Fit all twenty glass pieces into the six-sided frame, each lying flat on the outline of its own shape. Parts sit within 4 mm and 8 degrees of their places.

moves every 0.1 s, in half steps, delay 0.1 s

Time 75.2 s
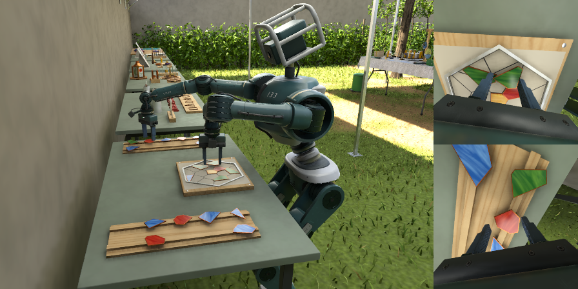C520 R408639675500600500431500572066e482570678 L493639592499600500600501501053e501561521

R498500500
hold
hold
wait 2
R500508500 L500502498
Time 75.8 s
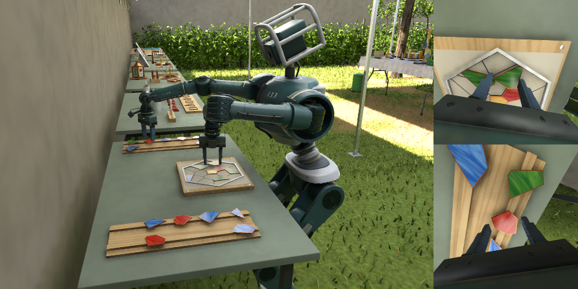C520 R408639675499600501431499572066e482570677 L493639593500600500600500501053e501561521

R500514500 L498504498
R500518498
R500514498
R502510500
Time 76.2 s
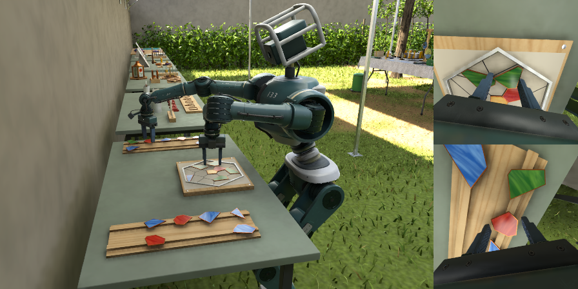C520 R408642675499600501431499572066e482571677 L493640592500600500600500501053e501562521

hold
R500500500
hold
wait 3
R500500500500500500481 L500506500
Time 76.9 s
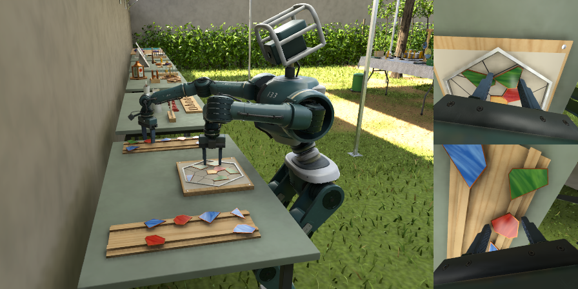C520 R408643675499600501431499572066e482571677 L493640592500600500600500501053e501562521

L500510500
L500510500
L500506500500500500510
L500506500500500500507
